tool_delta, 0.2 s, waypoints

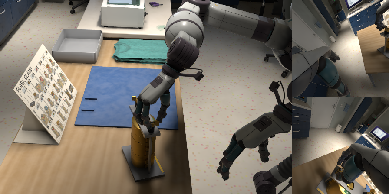R 55 749 1014, 1 100 -1, -88 0 -48, 27, tips 20 34 153, 33 80 155, 10 82 155. L 302 698 757, -1 100 0, 91 1 41, 119, tips 22 14 152, 30 -130 154, 6 -130 154. Base. Camera 1019, 2 54 84, 100 -4 0

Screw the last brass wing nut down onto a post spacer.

R499501500500500518485t505504499m498495498 L501500500 B500500500
